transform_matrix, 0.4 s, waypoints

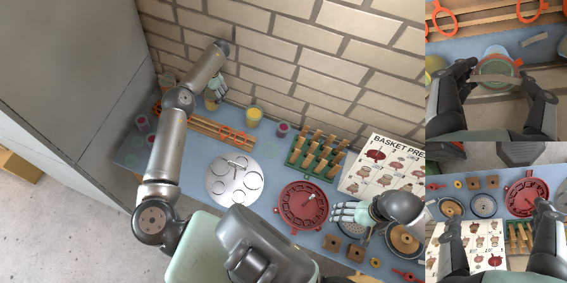R 351 -290 267, -1 0 -100, 0 100 0, 126, tips 0 -75 145, 23 74 147, 0 74 147, -23 74 147. L 693 366 118, 0 0 -100, 21 98 0, 80, tips 0 50 145, 23 -40 147, 0 -48 147, -23 -40 147. Base. Camera 8 40 1291, 37 18 -91, 41 -91 -1
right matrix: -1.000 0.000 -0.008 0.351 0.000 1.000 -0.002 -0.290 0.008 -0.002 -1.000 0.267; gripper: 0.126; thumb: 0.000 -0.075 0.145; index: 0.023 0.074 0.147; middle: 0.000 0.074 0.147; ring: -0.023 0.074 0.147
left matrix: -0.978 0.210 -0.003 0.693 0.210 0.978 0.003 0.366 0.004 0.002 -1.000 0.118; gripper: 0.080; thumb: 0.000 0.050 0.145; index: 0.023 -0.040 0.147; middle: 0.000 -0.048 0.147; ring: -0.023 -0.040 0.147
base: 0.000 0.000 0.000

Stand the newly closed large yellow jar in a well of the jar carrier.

right matrix: -1.000 0.000 -0.008 0.351 0.000 1.000 -0.002 -0.291 0.008 -0.002 -1.000 0.267
left matrix: -0.978 0.209 -0.003 0.693 0.209 0.978 0.004 0.366 0.004 0.003 -1.000 0.125; gripper: 0.065; thumb: 0.000 0.035 0.144; index: 0.023 -0.036 0.147; middle: 0.000 -0.034 0.146; ring: -0.023 -0.036 0.147
